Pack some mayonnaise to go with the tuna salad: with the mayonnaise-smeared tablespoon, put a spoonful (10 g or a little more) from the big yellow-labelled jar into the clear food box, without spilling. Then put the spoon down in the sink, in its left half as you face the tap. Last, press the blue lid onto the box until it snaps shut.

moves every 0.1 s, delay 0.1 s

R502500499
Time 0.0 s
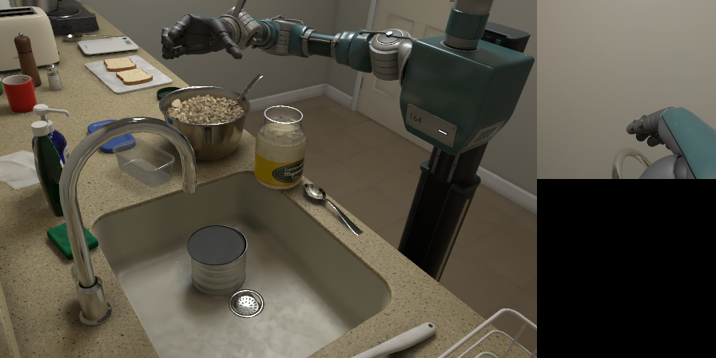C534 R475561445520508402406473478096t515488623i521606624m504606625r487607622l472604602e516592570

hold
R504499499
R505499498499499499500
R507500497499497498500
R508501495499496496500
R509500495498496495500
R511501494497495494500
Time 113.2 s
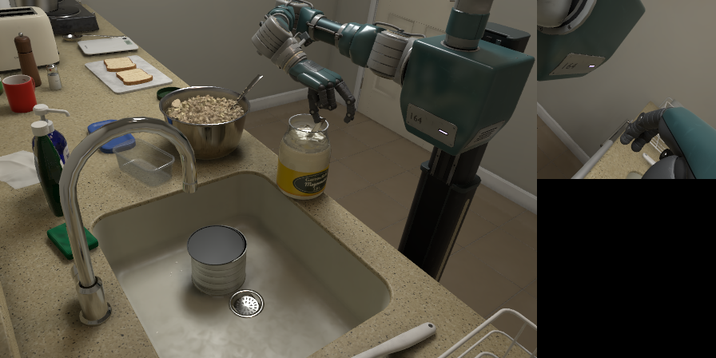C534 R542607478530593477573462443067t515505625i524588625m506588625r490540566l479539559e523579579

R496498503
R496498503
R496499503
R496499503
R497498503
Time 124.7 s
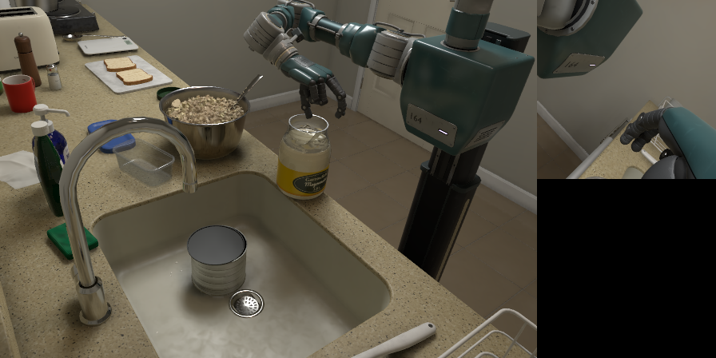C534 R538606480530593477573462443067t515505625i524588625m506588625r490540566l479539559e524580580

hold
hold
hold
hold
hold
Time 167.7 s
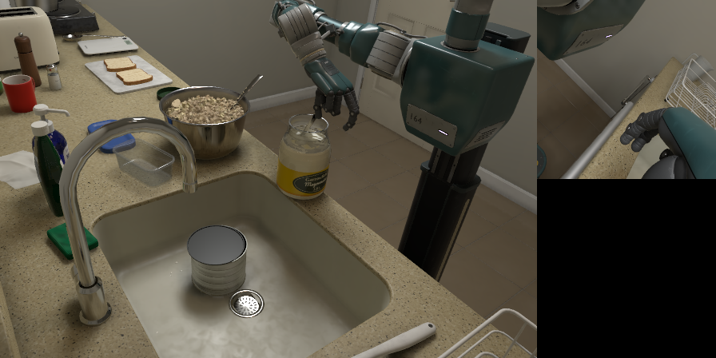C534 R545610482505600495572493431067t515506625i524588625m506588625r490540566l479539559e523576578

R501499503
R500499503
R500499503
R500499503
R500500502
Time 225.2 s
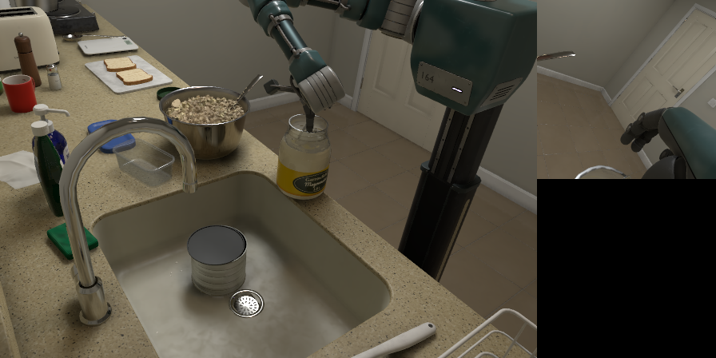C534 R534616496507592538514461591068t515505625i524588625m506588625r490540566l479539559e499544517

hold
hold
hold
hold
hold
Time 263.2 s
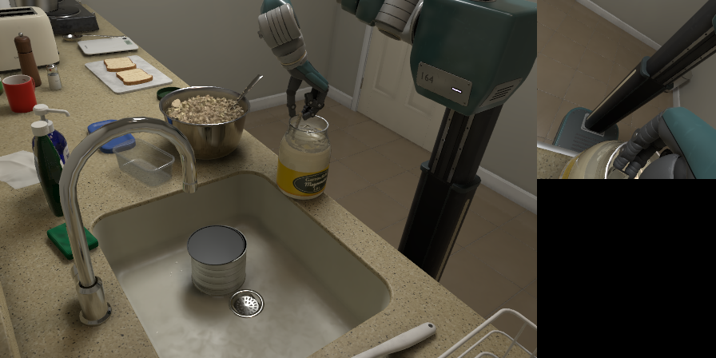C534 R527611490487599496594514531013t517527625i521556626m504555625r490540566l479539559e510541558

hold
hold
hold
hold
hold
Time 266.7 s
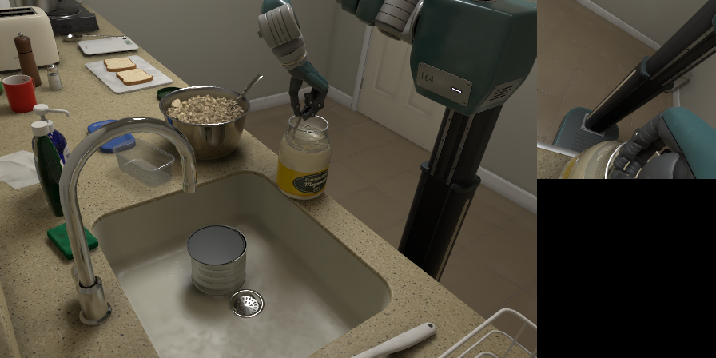C534 R527611490487599496594514531000t518541623i521557626m504555626r490540566l479539559e510541558

hold
hold
hold
R501500500
hold
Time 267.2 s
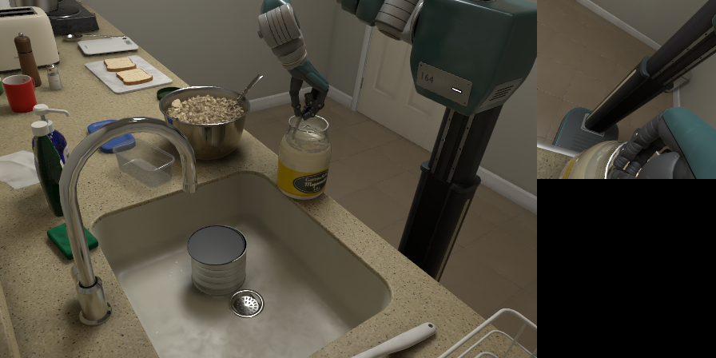C534 R526611490487599496594514531000t517541624i521557626m504555626r490540566l479539559e510541558

hold
hold
hold
hold
hold
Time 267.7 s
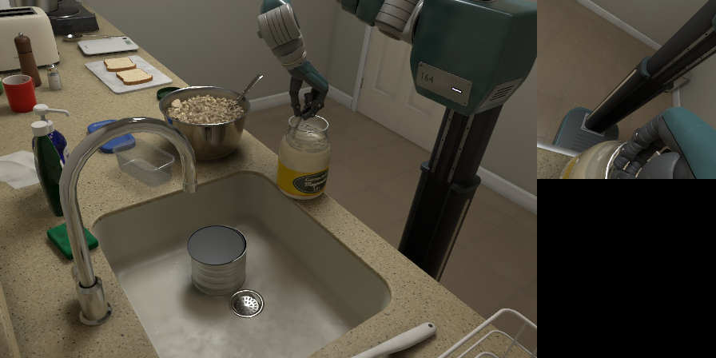C534 R526611490487599496594514531000t517541624i521557626m504556626r490540566l479539559e510541558

hold
hold
hold
hold
hold
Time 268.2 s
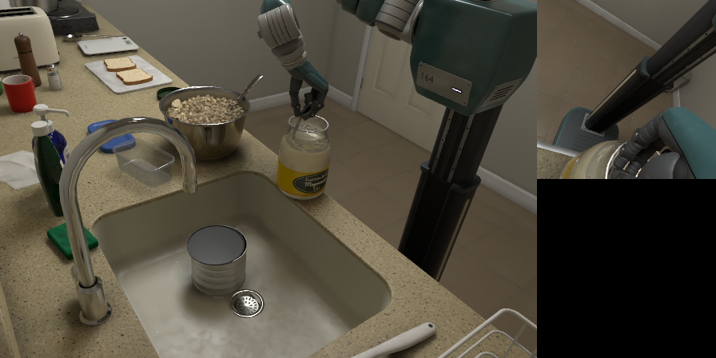C534 R526611490487599496594514531000t517541624i521557626m504556626r490540566l479539559e510541558

hold
hold
R503499498
R504499497
R505500496500499500500
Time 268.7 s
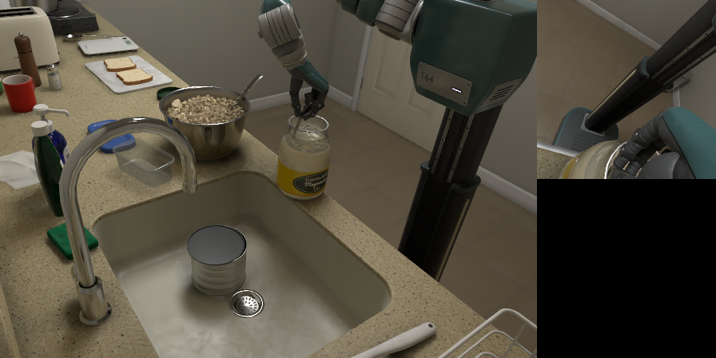C534 R527611489487599496594514531000t517541624i521557626m504556626r490540566l479539559e510540557

R505500495
R505500495500498500500
R505500495
R506500494
R506500494500499500500
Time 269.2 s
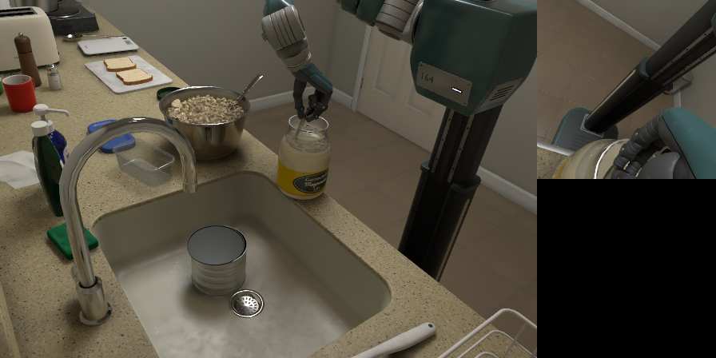C534 R529611487487599496593514533000t517541624i521557626m504556626r490540566l479539559e508540554

R505500495500498500500
R504500495500498500500
R505500494499498500500
R505500494499498500500
R504500495
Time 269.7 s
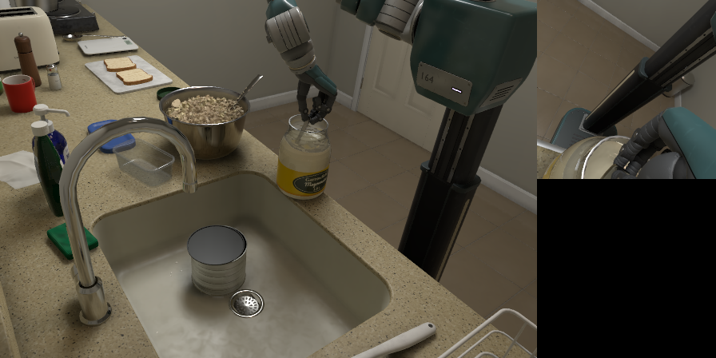C534 R531611484487599494592514536000t517541624i521557626m504556626r490540566l479539559e507539551

R503500497500499500500
R503500498
hold
hold
R501500500
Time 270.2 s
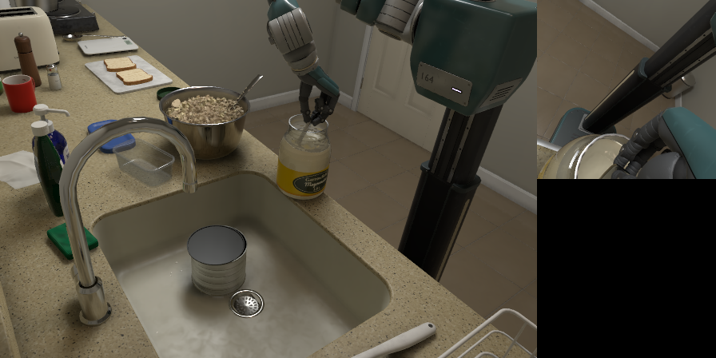C534 R532611483488599494592514537000t517541624i521557626m504556626r490540566l479539559e506539550

hold
hold
hold
hold
hold
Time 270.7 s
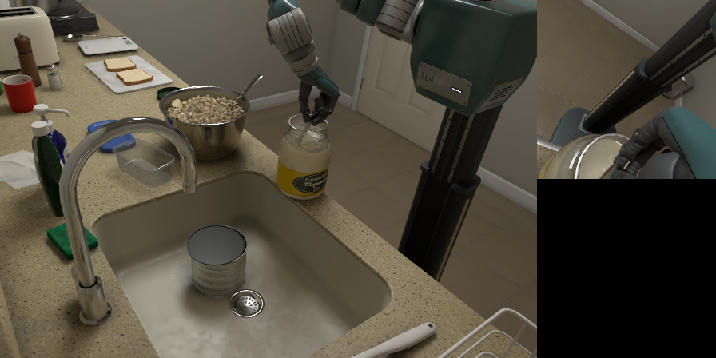C534 R531611483488599494592514537000t517541624i521557626m504556626r490540566l479539559e506539550

hold
hold
hold
R501501499500500501500
hold
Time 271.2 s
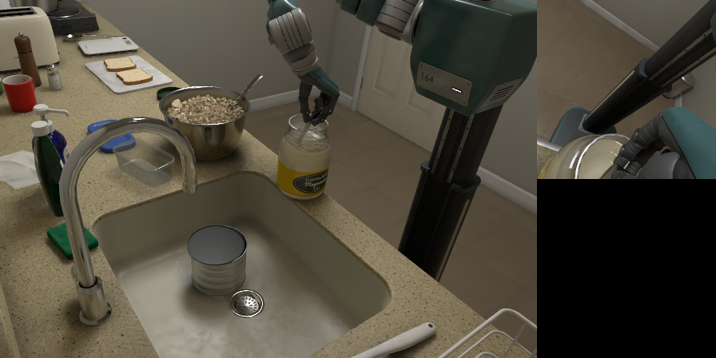C534 R531611483487599494592514537000t517541624i521557626m504556626r490540566l479539559e506539550

R501502499500500501500
R501503500500500501500
R501503500500500501500e500499500
R501503499500500501500e500498500
R501503499499500502500
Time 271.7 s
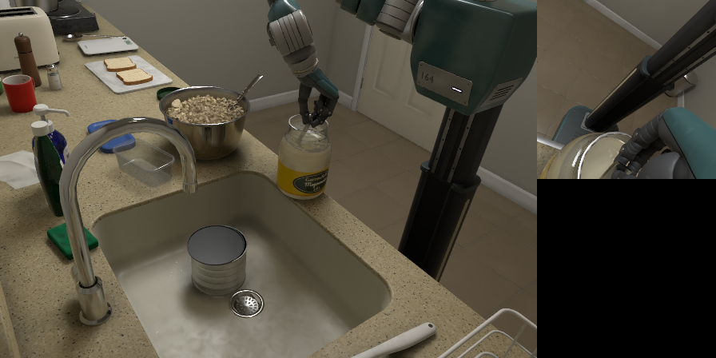C534 R531613483486599494592515537000t517541624i521557626m504556626r490540566l479539559e506538549

R501503499
R501502499
R501502499
hold
hold
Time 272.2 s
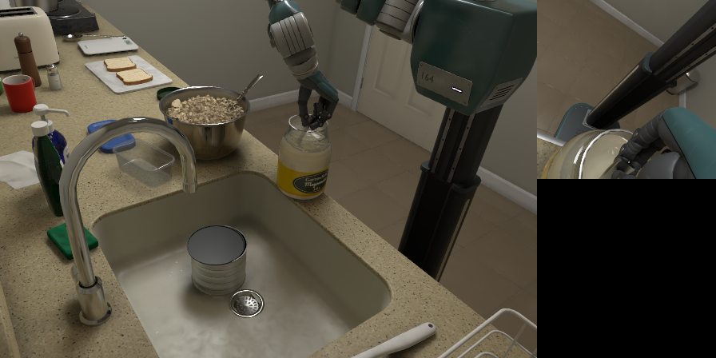C534 R531614483484599493591517537000t517541624i521557626m504555626r490540566l479539559e506539549

hold
hold
hold
hold
hold
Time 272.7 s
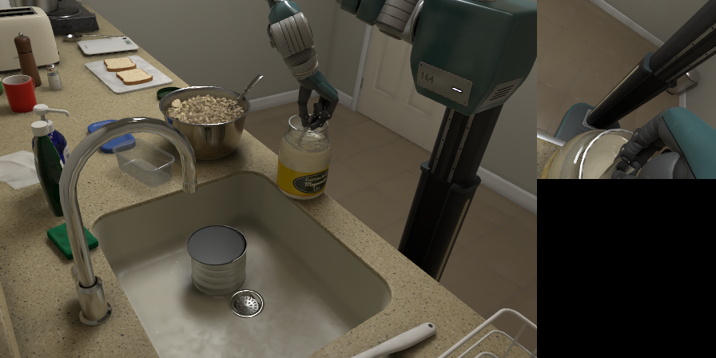C534 R531614483484599493591517537000t517541624i521557626m504555626r490540566l479539559e506539549

hold
hold
R501501500500500501500
R501502500
R501502499
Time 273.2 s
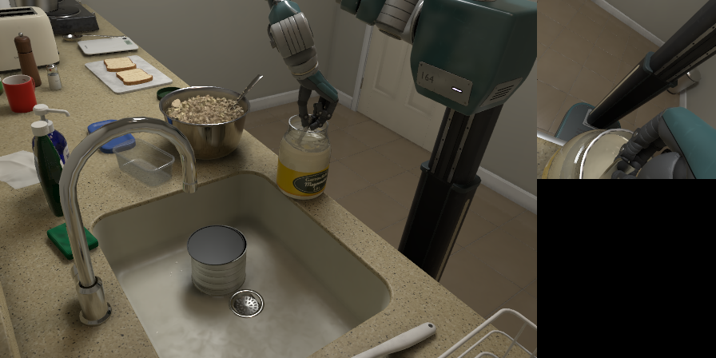C534 R531614483484598493591518537000t517541624i521557626m504555626r490540566l479539559e506539549

R500503499499500501500
R500503499
R501503499500500502500
R500503499
R500503499
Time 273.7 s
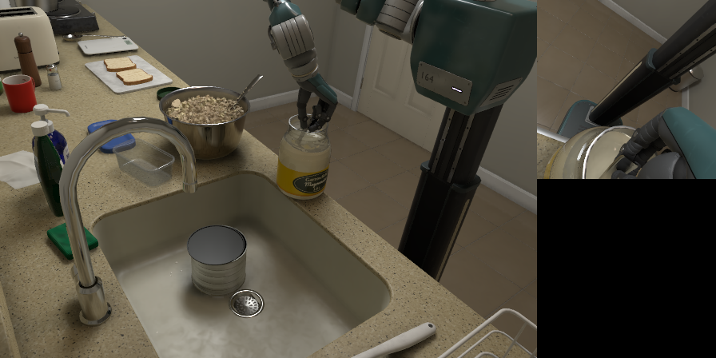C534 R530616483482598493591520537000t517541624i521558626m504555626r490540566l479539559e506539549

R500503499499500501500
hold
R502501500
hold
hold
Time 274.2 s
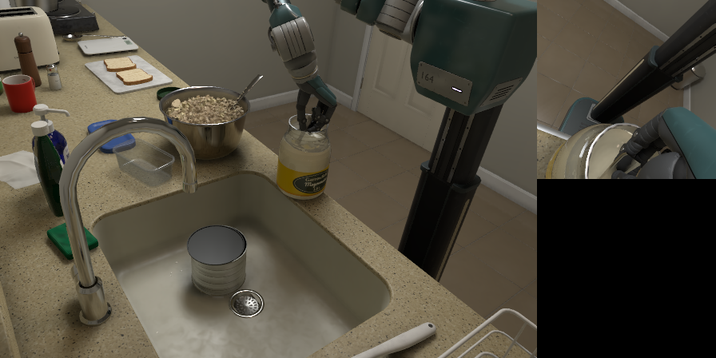C534 R530617482481598492591521536000t517541623i521558626m504555626r490540566l479539559e506540549

hold
hold
hold
hold
hold
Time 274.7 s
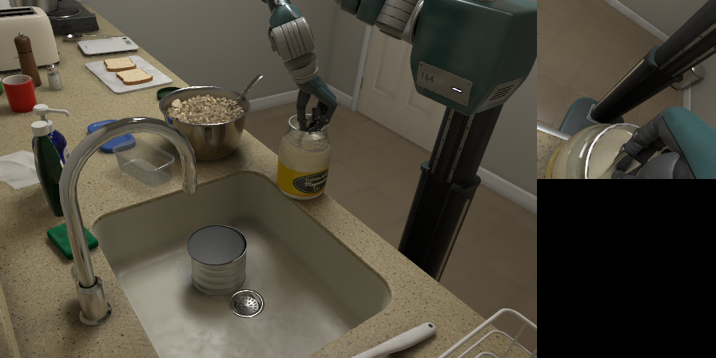C534 R530617482481598492591521537000t517541623i521558626m504555626r490540566l479539559e506540549

hold
hold
hold
hold
hold
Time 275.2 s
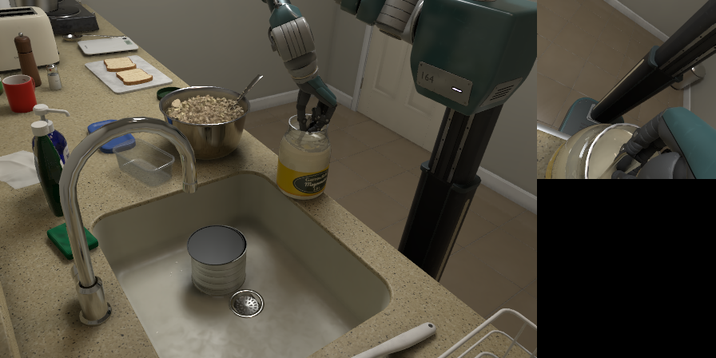C534 R530617482481598492591521536000t517541623i521558626m504555626r490540566l479539559e506540549

hold
hold
hold
hold
hold
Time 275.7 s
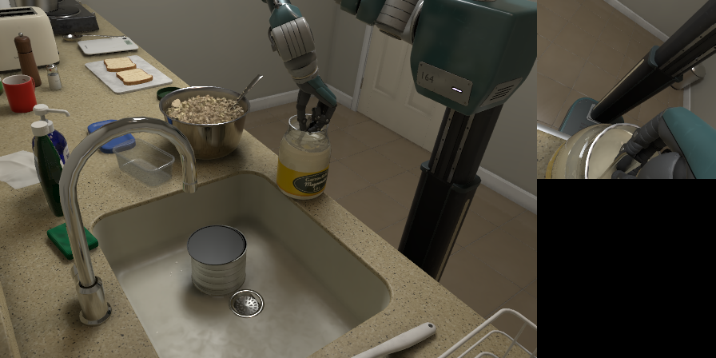C534 R530617482481598492591521536000t517541623i521558626m504555626r490540566l479539559e506540549

hold
hold
hold
hold
hold
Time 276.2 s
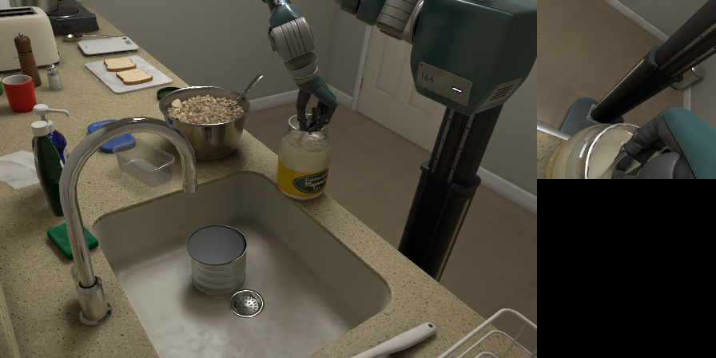C534 R530617482481598492591521536000t517541623i521558626m504555626r490540566l479539559e506540549

hold
hold
hold
hold
hold
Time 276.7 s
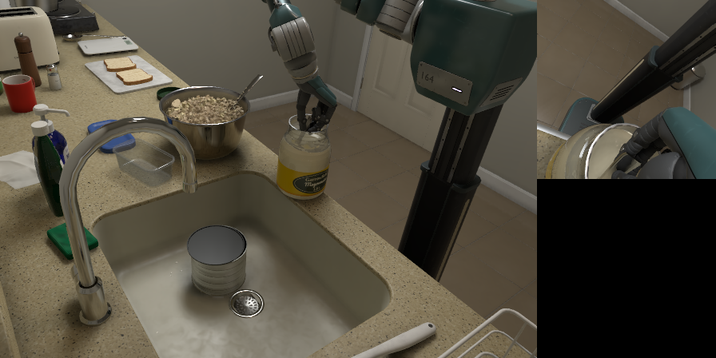C534 R530617482481598492591521536000t517541623i521558626m504555626r490540566l479539559e506540549

hold
hold
hold
hold
hold
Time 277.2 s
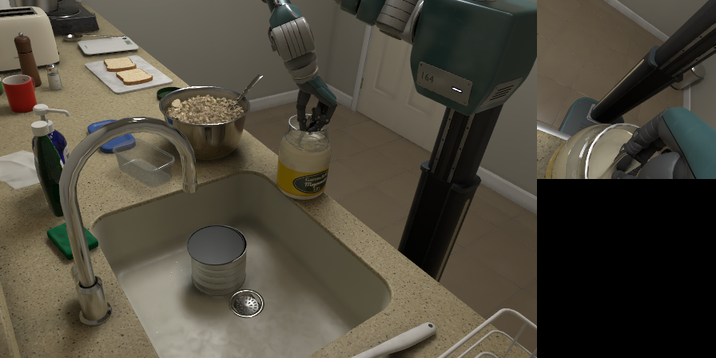C534 R530617482481598492591521536000t517541623i521558626m504555626r490540566l479539559e506540549

hold
hold
hold
hold
Ri500499500
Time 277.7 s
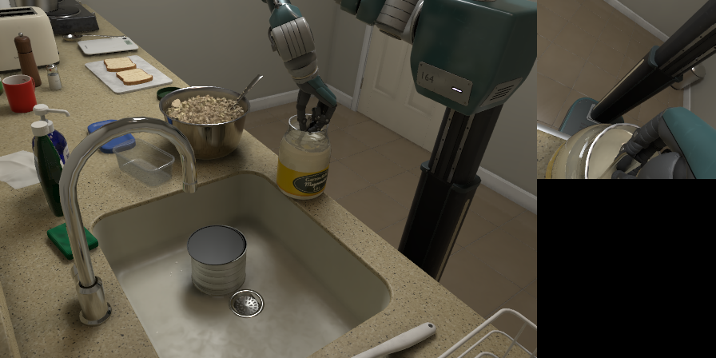C534 R530617482481598492591521536000t517541623i521558626m504555626r490540566l479539559e506540549

hold
hold
Ri500499500
Rt502513495i500492497
Rt503521490i500491496
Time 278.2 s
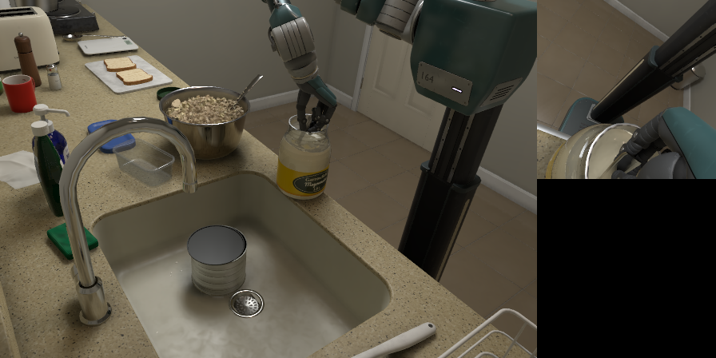C534 R530617482481598492591521536000t517543623i521558626m504555626r490540566l479539559e506540549

Rt504526486
Rt504528484
Rt505525485
hold
Rt505516492
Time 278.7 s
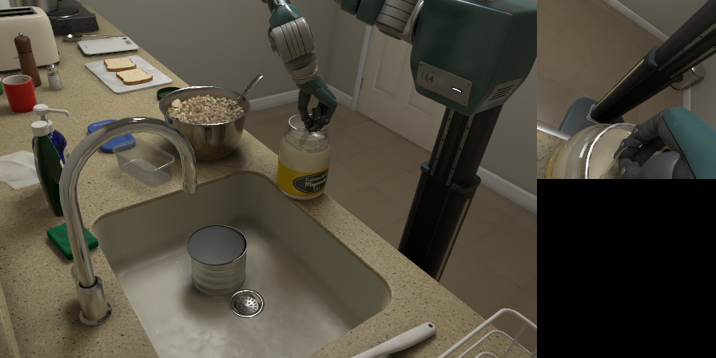C534 R530617482481598492591520536000t516556618i523564627m504556626r490540566l479539559e506540549

hold
hold
hold
hold
hold
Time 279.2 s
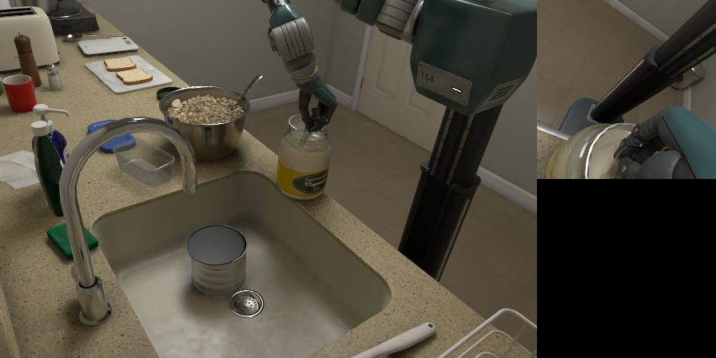C534 R530617482481598492591521537000t516556619i523565627m504556626r490540566l479539559e506540549

hold
hold
hold
hold
hold
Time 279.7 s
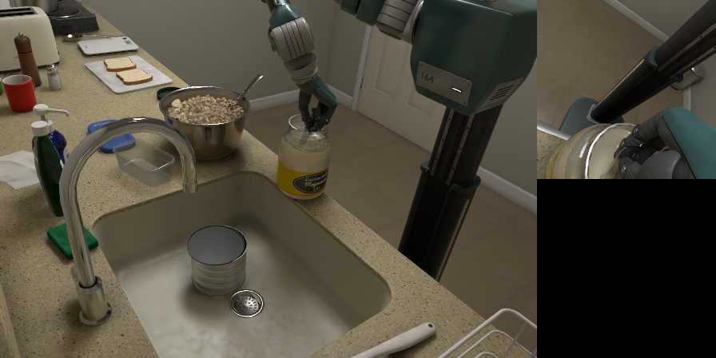C534 R530617482481598492591521537000t516556619i523565627m504556626r490540566l479539559e506540549

hold
hold
hold
hold
hold
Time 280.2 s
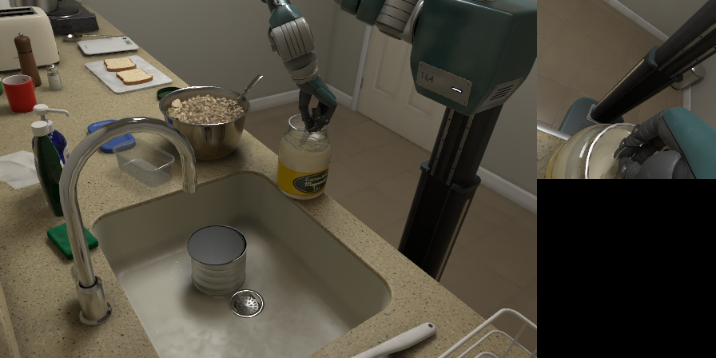C534 R530617482481598492591521537000t516556619i523565627m504556626r490540566l479539559e506540549

hold
hold
hold
hold
hold
